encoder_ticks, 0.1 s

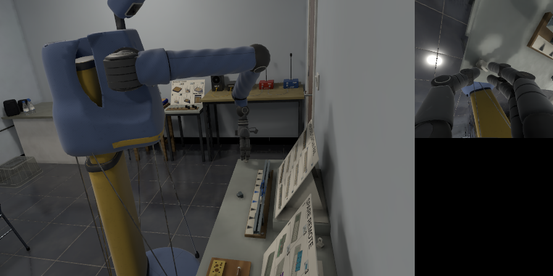R joints 89 -13 -125 86 -73 9 -78, 582 167 37, -9 -31 -95, -4 -95 32, 15, tips 0 -19 176, 15 18 178, -15 18 178. Torso joints 820. Base. Camera 287 -1400 798, 6 93 -37, 99 -10 -10
3065,1898,631,3027,1217,2155,1155,15,0,-19,176,15,18,178,-15,18,178,820,0,0,2048

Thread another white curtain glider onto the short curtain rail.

3065,1898,631,3027,1217,2155,1155,7,0,-14,176,15,13,178,-15,13,178,820,0,0,2048
